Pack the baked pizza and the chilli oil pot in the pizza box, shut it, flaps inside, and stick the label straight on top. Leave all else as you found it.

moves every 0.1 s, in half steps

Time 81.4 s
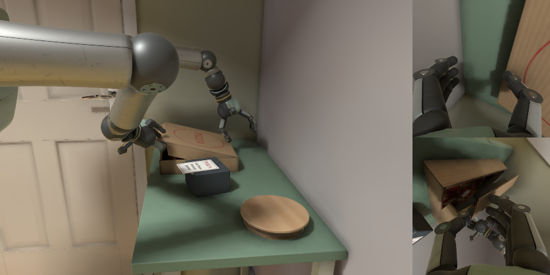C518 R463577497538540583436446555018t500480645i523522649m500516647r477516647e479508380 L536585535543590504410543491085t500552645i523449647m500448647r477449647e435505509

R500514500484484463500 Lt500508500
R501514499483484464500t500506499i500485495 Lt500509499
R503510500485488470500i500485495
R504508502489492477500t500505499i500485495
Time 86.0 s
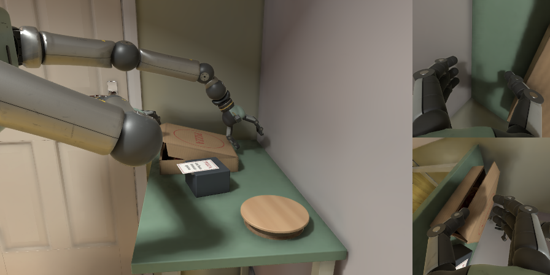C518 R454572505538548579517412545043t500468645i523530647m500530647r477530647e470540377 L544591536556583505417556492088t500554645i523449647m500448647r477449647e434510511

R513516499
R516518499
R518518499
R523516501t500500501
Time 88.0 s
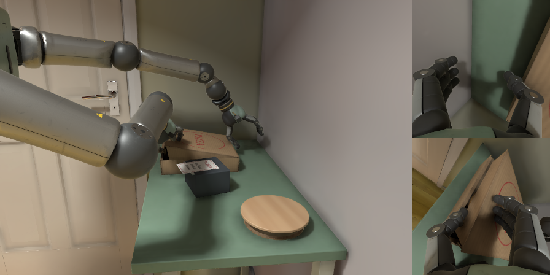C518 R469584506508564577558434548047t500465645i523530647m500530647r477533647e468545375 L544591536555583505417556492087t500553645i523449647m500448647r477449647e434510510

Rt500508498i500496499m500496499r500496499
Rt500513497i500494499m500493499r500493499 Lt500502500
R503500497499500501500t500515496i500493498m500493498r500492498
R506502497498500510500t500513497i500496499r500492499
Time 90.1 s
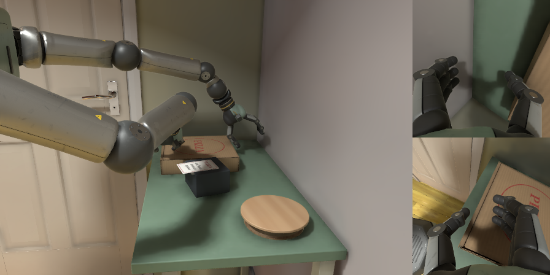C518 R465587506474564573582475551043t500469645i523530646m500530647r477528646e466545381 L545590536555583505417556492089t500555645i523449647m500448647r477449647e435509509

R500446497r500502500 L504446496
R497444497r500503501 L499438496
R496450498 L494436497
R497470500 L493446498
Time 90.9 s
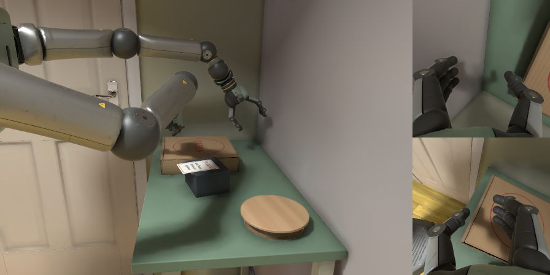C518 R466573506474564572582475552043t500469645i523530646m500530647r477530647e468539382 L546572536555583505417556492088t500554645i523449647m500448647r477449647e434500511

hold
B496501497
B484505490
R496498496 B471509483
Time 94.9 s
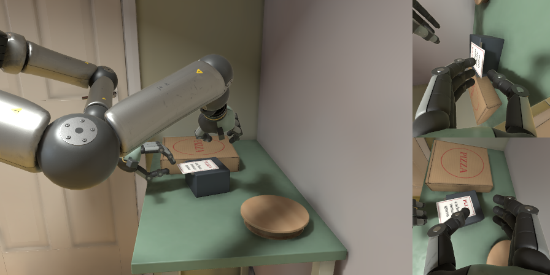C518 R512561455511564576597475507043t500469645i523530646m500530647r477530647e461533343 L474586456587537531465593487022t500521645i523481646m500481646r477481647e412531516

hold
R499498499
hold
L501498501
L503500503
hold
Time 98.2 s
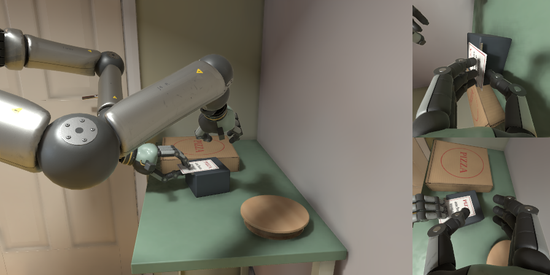C518 R513561454511564576597475507043t500469645i523530646m500530647r477530647e461533343 L484590461587537531465593487012t500516645i523483647m500486645r477483648e419519512

Lt500493499i500502501m500505498r500503500
Lt500494499i500503500m500505498r500503500
Lt500493498i500504499m500505498r500504499
Lt500493498i500504499m500505498r500504499
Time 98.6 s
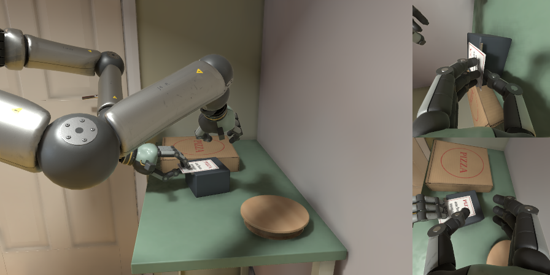C518 R513561454511564576597475507043t500469645i523530646m500530647r477530647e461533343 L484590461587537531465593487000t500508643i523486648m500491643r477486647e419519512

Li500504499m500505498r500504499
Lt500493498i500504500
Lr500503500
L499496499t500493497i500502500r500503500
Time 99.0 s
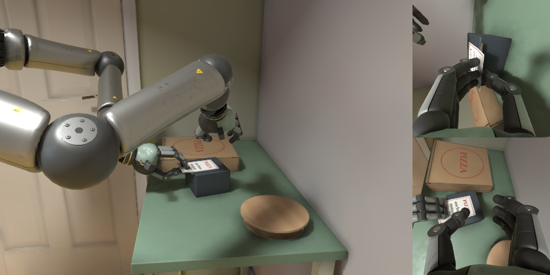C518 R513561454511564576597475507043t500469645i523530646m500530647r477530647e461533343 L484590461587537531465593487000t500506643i523489647m500491643r477489647e419519512

L499492499t500492496i500503498m500504498
L499484499t500491495r500504498
L496474498t500491495r500505498
L493462498t500491494i500503499r500504498
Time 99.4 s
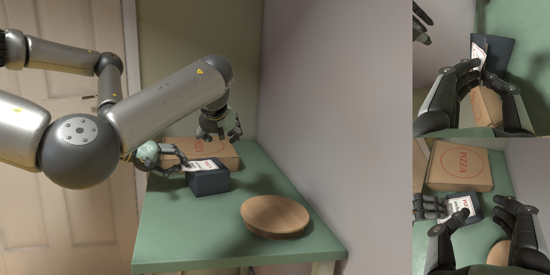C518 R513561455511564576597475507043t500469645i523530646m500530647r477530647e461533343 L484587461587538531465593487000t500504642i523491646m500490643r477492646e417519514

L490448496t500498499i500500501r500499501
L490438496i500499501e461522534
L487432495r500497501e457528533
L487432495t500499500e457538524
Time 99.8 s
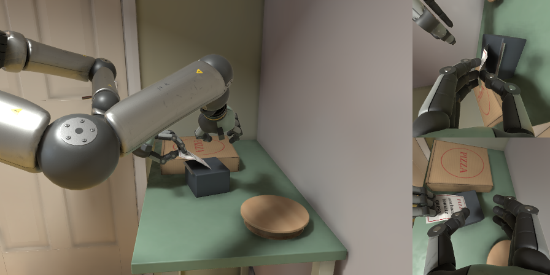C518 R512561454511564576597475507043t500469645i523530646m500530647r477530647e461533343 L482575461587538531464593487000t500504642i523491647m500490643r477491647e408526522

L489444497e466534516
L492458497t500498500e477522508
L494476497e491508503
Le500498500
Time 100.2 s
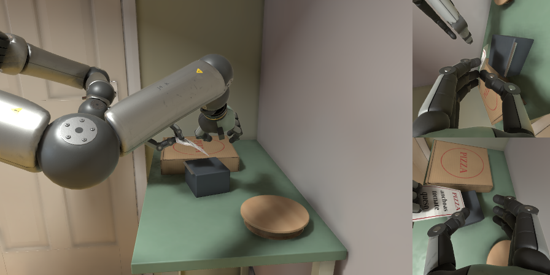C518 R513561455511564576597475507043t500469645i523530646m500530647r477530647e461533343 L480566460587538531464592487000t500505643i523491647m500490643r477490647e402532524

hold
hold
L501498513500502500500
L504498527500504500500
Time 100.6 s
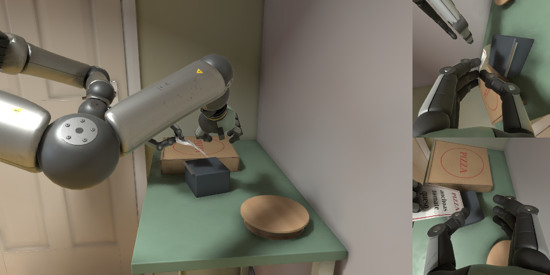C518 R513561454511564576597475507043t500469645i523530646m500530647r477530647e461533343 L481566461587538530464593487000t500505643i523491647m500490643r477490647e402530525

L505498537500504500500
L507500543500504500500
L507502543501506501500
L505500540500506503500
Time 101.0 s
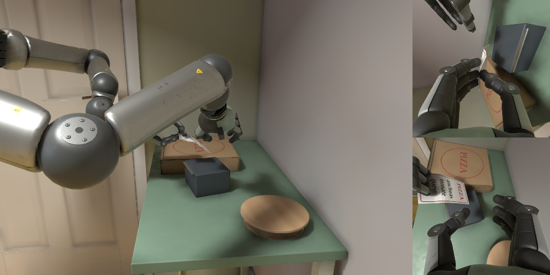C518 R512561455511564576597475507043t500469645i523530646m500530647r477530647e461533343 L482567470589538527464593489000t500505643i523491647m500490643r477490647e403514530

L505500537
L503500535500502503500
L503502535
L503502538500502503500e511392468
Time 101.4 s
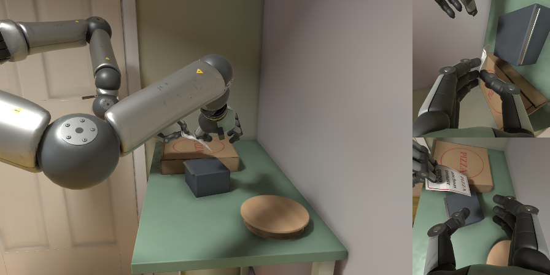C518 R513561455511564576597475507043t500469645i523530646m500530647r477530647e461533343 L484567478589539525463592489000t500505643i523491647m500490643r477490647e407488525

L503502538500504503500e477440502
L503498535e444516548
L502498537500502500500e436552561
L503496538500504500500e449532540
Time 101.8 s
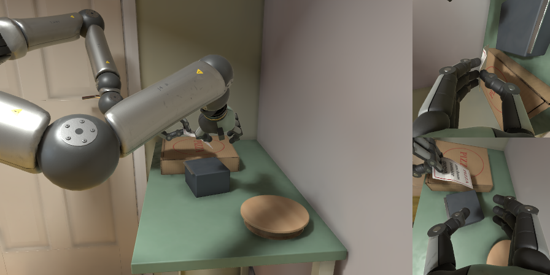C518 R512561455511564576597475507043t500469645i523530646m500530647r477530647e461533343 L485567486589540523461592490000t500505643i523491647m500490643r477490647e398485532

L505496534e463518525
L505498528500504500500e467516520
L505500540500504500500e455522526
L508500564500508500500e427534539
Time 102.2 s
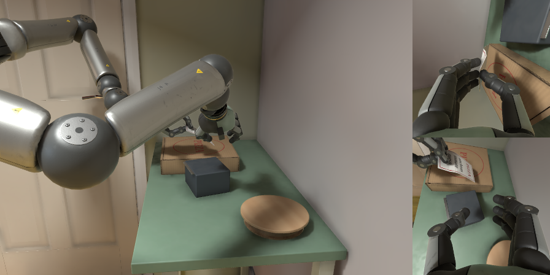C518 R513561454511564576597475507043t500469645i523530646m500530647r477530647e461533343 L486567494589540521461592491000t500505643i523491647m500490643r477490647e389489537

L511500587500510500500e407548542
L513498595500510500500e410546533
L512500594499508501500e420546523
L513500587499508501500e439538514
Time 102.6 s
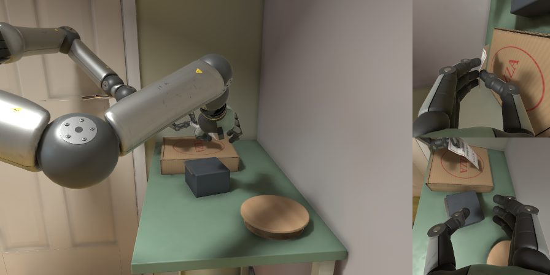C518 R512561455511564576597475507043t500469645i523530646m500530647r477530647e461533343 L489568511590541515460591493000t500505643i523491647m500490643r477490647e370499545

L512500574501508501500e463522508
L509500553501506501500e480516502
L505496531e490512501
L500496514500502500500
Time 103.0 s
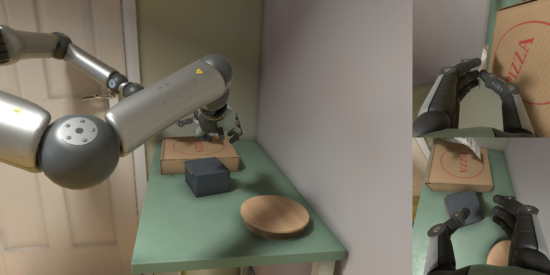C518 R513561455511564576597475507043t500469645i523530646m500530647r477530647e461533343 L491568526590542511458591495000t500505643i523491647m500490643r477490647e363503546

hold
hold
hold
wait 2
L499498496
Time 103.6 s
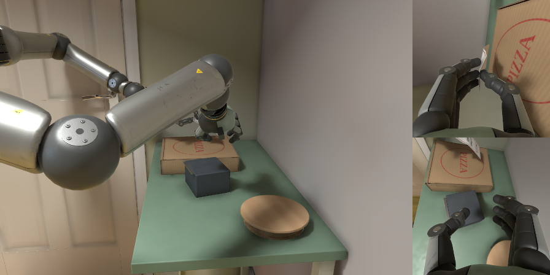C518 R513561455511564576597475507043t500469645i523530646m500530647r477530647e461533343 L491568526590542510458591495000t500505643i523491647m500490643r477490647e362503546

hold
hold
hold
L497510494500500503500
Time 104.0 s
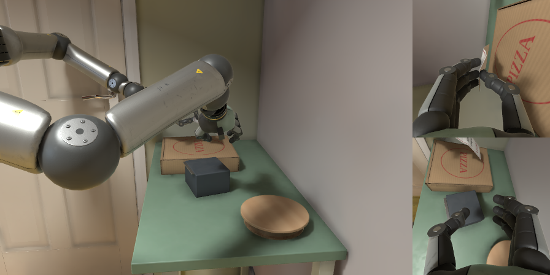C518 R512561455511564576597475507043t500469645i523530646m500530647r477530647e461533343 L491568526590542510458591495000t500505643i523491647m500490643r477490647e362503546

L496524493498500504500
L492538491498502507500
L489546491500502511500
L485546493498500516500e511510497
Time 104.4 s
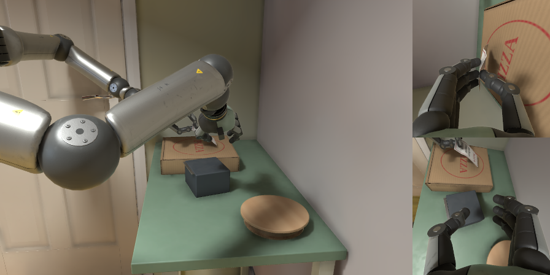C518 R512561455511564576597475507043t500469645i523530646m500530647r477530647e461533343 L490576525588547509453588495000t500505643i523491647m500490643r477490647e365504546

L483540494498500518500
L479536495498500524500
L479530495498500524500
L482522495498500521500
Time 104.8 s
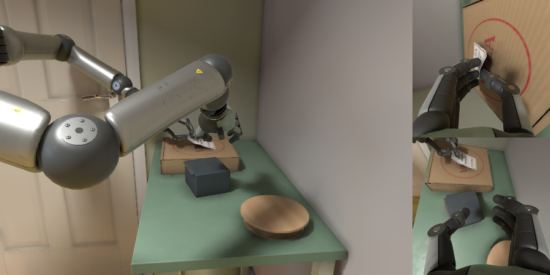C518 R512561455511564576597475507043t500469645i523530646m500530647r477530647e461533343 L485586524578562508438578493000t500505643i523491647m500490643r477490647e366504546

L486516497500500517500
L493506498498500510500
L497500497
hold
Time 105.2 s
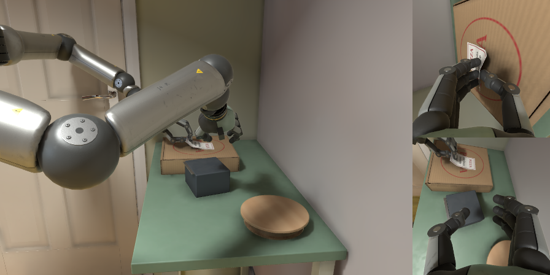C518 R513561455511564576597475507043t500469645i523530646m500530647r477530647e461533343 L484588524574567507433574493000t500505643i523491647m500490643r477490647e368503545

hold
L501496499500500511500t500499499m500504499
L506498497498502524500m500501500
L509498497498500532500t500501500m500499500
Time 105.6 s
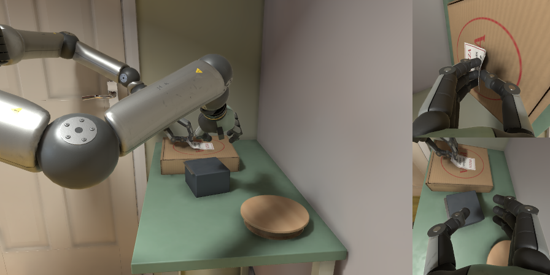C518 R512561455511564576597475507043t500469645i523530646m500530647r477530647e461533343 L485588524566575506425566492000t500505643i523491647m500490643r477490647e371502545

L509498497498500535500i500499500r500499500
L510498499498500538500t500501500i500498500m500499500r500498500
L508500500498500538500t500502500m500499500
L510498499498500538500t500504500i500496500m500497500r500496500e584474461
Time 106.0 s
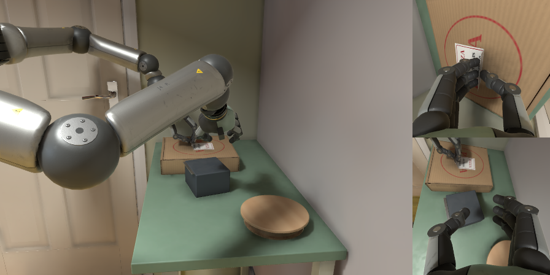C518 R513561455511564576597475507043t500469645i523530646m500530647r477530647e461533343 L487588524543590504410543491000t500506643i523489647m500488643r477489647e386497540

L507502499498500538500t500512501i500493500m500491501r500493500e590476453
L510504499496500537500t500520502i500490500m500486502r500491500
L510506499496500537500t500526502i500489500m500483503r500489500
L508510500498500535500t500529501i500488500m500483502r500488500
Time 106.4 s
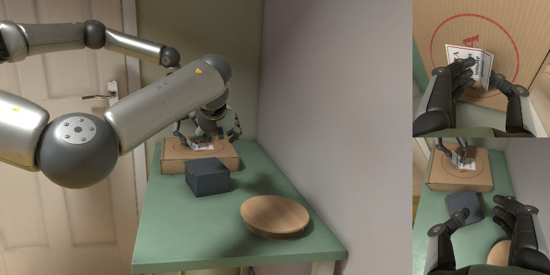C518 R512561455511564576597475507043t500469645i523530646m500530647r477530647e461533343 L488589525517599501402517490031t500523644i523479647m500474646r477479647e403493529

L508510500499500531500t500528499i500488500m500484501r500488500
L506508500499500528500t500526498i500488500m500485501r500488500
L501506499499500528500t500525497i500488500m500486500r500488500
L496506498498500527500t500522497i500488500m500487500r500488500
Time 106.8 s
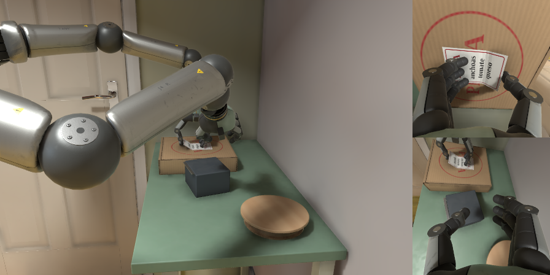C518 R513561455511564576597475507043t500469645i523530646m500530647r477530647e461533343 L490591525496600499401496489069t500546643i523466646m500460646r477467646e421495513

L494504497498500521500t500518497i500489500m500489500r500488500e569536396
L497506497498500513500t500503501m500490500r500490500
L497506497500502508500t500490503i500494500m500490501r500492500
L492508497501502504500t500485503i500498500m500490500
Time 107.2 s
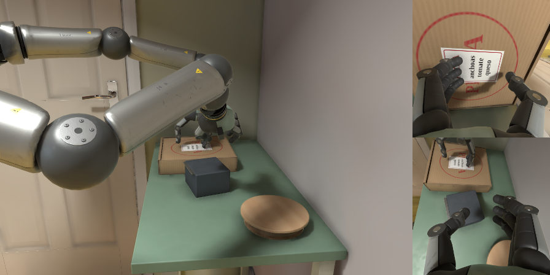C518 R512561454511563577597475507043t500469645i523530646m500530647r477530647e461533343 L490590525487599498401487489081t500554643i523458647m500455646r477457646e430500498

L487508498t500488502m500489500r500495500
L484510498500500500500m500489500r500497500
L483508497t500496501m500489500r500498500
L482508498500502500500m500489500r500500501
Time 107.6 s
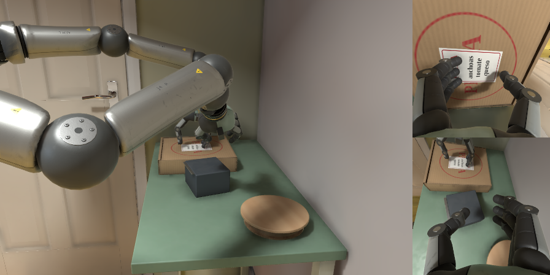C518 R512561454511564577597475507043t500469645i523530646m500530647r477530647e461533343 L489590524489599499401489489076t500545644i523457647m500451646r477454646e428498502

L484508498500502500500i500501500r500502500
L486508497500500500500r500504500
L487508498500500500500
Li500501500m500495500
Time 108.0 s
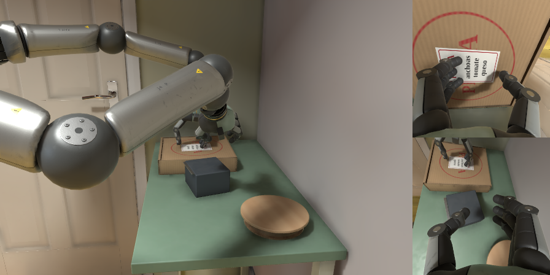C518 R512561454511564576597475507043t500469645i523530646m500530647r477530647e461533343 L487590524490600499401490489080t500544645i523457647m500446646r477457646e425496507

Lm500497500
L493506498m500498501
Lm500499501
L493504498m500500501
L496494498500500497500m500501501
L504482499500500494500
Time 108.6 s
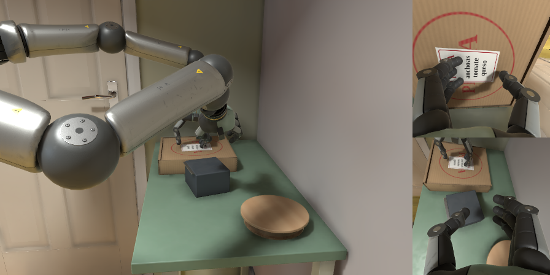C518 R513561455511564576597475507043t500469645i523530646m500530647r477530647e461533343 L488590524491600499401491489080t500544645i523458647m500446647r477458647e424495509

L520484503502502490500m500504500
L534494501500502489500m500505499
L527508499500500492500m500505499
L516518499m500504500
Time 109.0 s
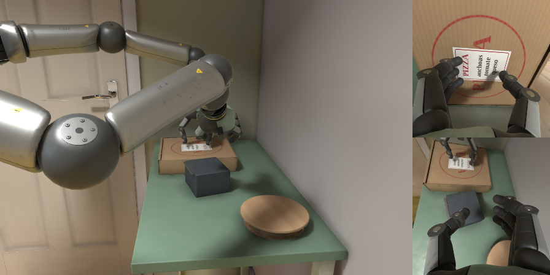C518 R513561455511564576597475507043t500469645i523530646m500530647r477530647e461533343 L494589525498600499401498490075t500544645i523458647m500451647r477458647e425496507

L504520499m500503500
L499514499501500499500m500504500
L496508498
Lm500503500
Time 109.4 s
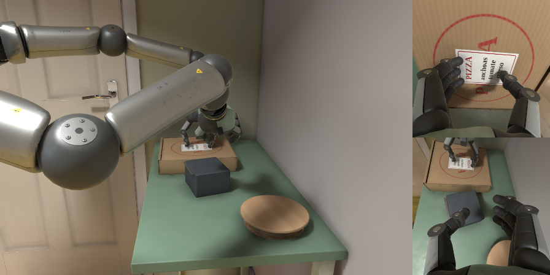C518 R512561454511564576597475507043t500469645i523530646m500530647r477530647e461533343 L495591525499600500401499490073t500544645i523459646m500453647r477459646e426498506

Lm500503500
Lm500504500r500498501
Li500498501
Li500497501r500497501
L492504500m500504500r500496501
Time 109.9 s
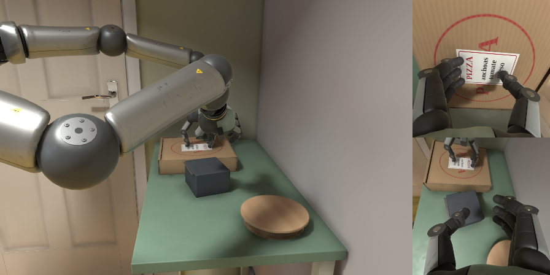C518 R512561454511564576597475507043t500469645i523530646m500530647r477530647e461533343 L495591525500600500401500490071t500544645i523460646m500455647r477460646e426498506

L492496500500500500500i500496501
L490484498501500499500r500495501
L483462494504500493500i500499500m500501500r500498500
L475440488506500486500i500501499r500501499
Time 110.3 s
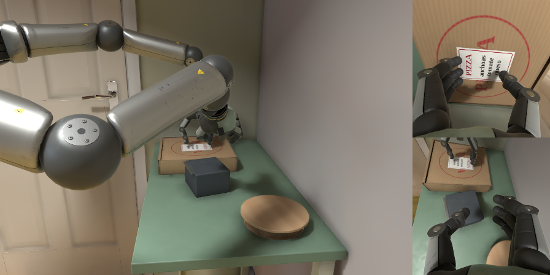C518 R513561455511564576597475507043t500469645i523530646m500530647r477530647e461533343 L494587525504600502401504490068t500544645i523457647m500458647r477456647e421494512

L459428481508500482500
L450426476510500479500
L444428473510500476500
L446434472509500478500
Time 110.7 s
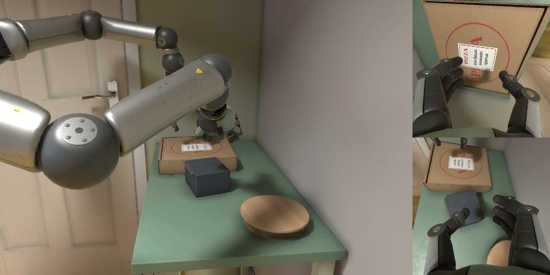C518 R512561455511564576597475507043t500469645i523530646m500530647r477530647e461533343 L485573521518598509402519491068t500544645i523458646m500458647r477458646e402485529

L455448476506500483500
L469464482504500490500
L485482490
hold
